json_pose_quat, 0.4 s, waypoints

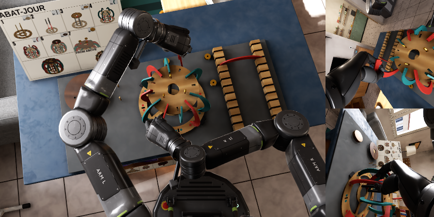R 350 205 168, 55 -7 -83, 32 94 13, 19, tips 15 30 124, 23 64 126, 6 64 125, -10 40 65, -21 39 59. L 579 150 268, 32 -11 -94, 32 95 0, 0, tips 15 -41 123, 23 -51 124, 6 -53 125, -10 -43 56, -22 -42 51. Base. Camera 138 190 1165, 27 1 -96, 0 -100 -1
{"right": {"position": [0.350, 0.205, 0.168], "rotation": [0.292, 0.175, 0.940, 0.015], "gripper": 0.019, "thumb": [0.015, 0.030, 0.124], "index": [0.023, 0.064, 0.126], "middle": [0.006, 0.064, 0.125], "ring": [-0.010, 0.040, 0.065], "little": [-0.021, 0.039, 0.059]}, "left": {"position": [0.579, 0.150, 0.268], "rotation": [0.171, 0.158, 0.972, -0.027], "gripper": 0.000, "thumb": [0.015, -0.041, 0.123], "index": [0.023, -0.051, 0.124], "middle": [0.006, -0.053, 0.125], "ring": [-0.010, -0.043, 0.056], "little": [-0.022, -0.042, 0.051]}, "base": [0.000, 0.000, 0.000]}

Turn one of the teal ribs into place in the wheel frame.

{"right": {"position": [0.341, 0.172, 0.164], "rotation": [0.435, 0.076, 0.897, 0.035], "gripper": 0.022, "thumb": [0.015, 0.028, 0.124], "index": [0.023, 0.065, 0.126], "middle": [0.006, 0.065, 0.125], "ring": [-0.010, 0.040, 0.066]}, "left": {"thumb": [0.015, -0.056, 0.117], "index": [0.023, -0.049, 0.124], "middle": [0.005, -0.041, 0.118], "little": [-0.021, -0.041, 0.052]}}
